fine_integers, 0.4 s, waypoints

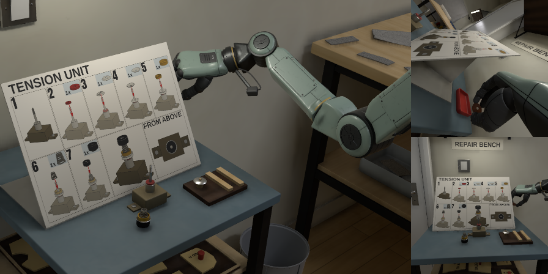R 603 498 98, 34 47 -82, -19 88 43, 21, tips 19 35 149, 31 75 150, 8 75 149, -14 50 71. Base. Camera -924 693 850, 86 -16 -49, -14 -99 8
60316,49845,9777,-1455,26708,6591,2119,1945,3454,14851,3109,7465,15021,769,7501,14944,-1352,5046,7134,0,0,0

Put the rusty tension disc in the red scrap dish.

61713,59288,8131,-2489,26229,6070,666,1945,3988,14774,2989,7280,14907,760,7214,14845,-1350,5055,7135,-5,0,3
